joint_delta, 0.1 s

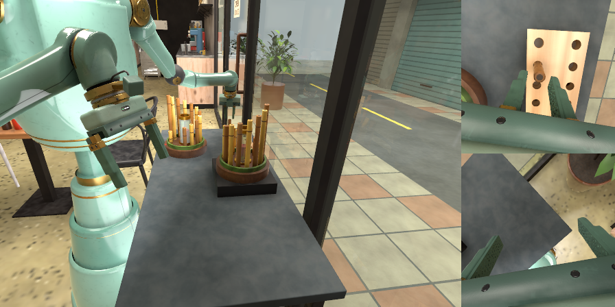R joints 32 42 -40 128 81 -126 98, 417 -216 333, 40 0 -91, 0 -100 0, 110. L joints 2 37 42 62 49 -101 94, 219 701 140, -7 16 -98, 94 35 0, 31. Torso joints 497. Base. Camera 721 -544 567, -33 84 -44, 93 38 3

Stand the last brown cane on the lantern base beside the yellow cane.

L509504483459484546480500 B500500500
